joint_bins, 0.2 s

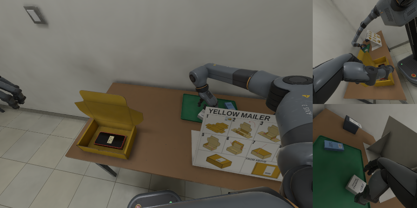R joints 69 58 -85 62 -96 104 -21, 536 -356 826, 0 1 -100, -78 -62 -1, 71, tips 17 3 124, 28 90 125, 6 90 124, -13 40 67. L joints 99 111 -113 84 -26 89 79, 435 430 1087, 1 -16 -99, -13 98 -16, 33, tips 89 -17 100, 25 -63 125, 6 -71 126, -13 -51 118. Torso joints 625. Base. Head -7 49. Camera 128 -10 1377, 66 -8 -75, -12 -99 0

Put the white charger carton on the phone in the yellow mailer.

122 120 126 117 126 121 127 167 128 130 128 128 126 128 128 126 128 128 128 128 128 128 128 128 128 128 128 88 128 128 128 128 128 128 128 128 128 128 128 128 128 128 128 128 128 128
